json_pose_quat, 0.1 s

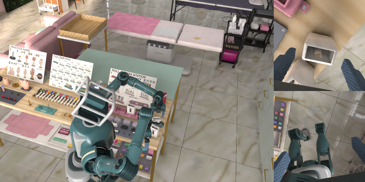R 311 -166 390, 0 0 -100, 0 -100 0, 110. L 524 275 107, 0 1 -100, 99 -11 0, 82. Base. Camera 68 -1023 1466, 17 76 -63, 98 -19 4
{"right": {"position": [0.311, -0.166, 0.390], "rotation": [0.000, 1.000, 0.000, 0.000], "gripper": 0.110}, "left": {"position": [0.524, 0.275, 0.107], "rotation": [0.002, -0.746, -0.666, -0.004], "gripper": 0.082}, "base": [0.000, 0.000, 0.000]}

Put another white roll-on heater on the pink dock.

{"left": {"position": [0.524, 0.276, 0.087]}}
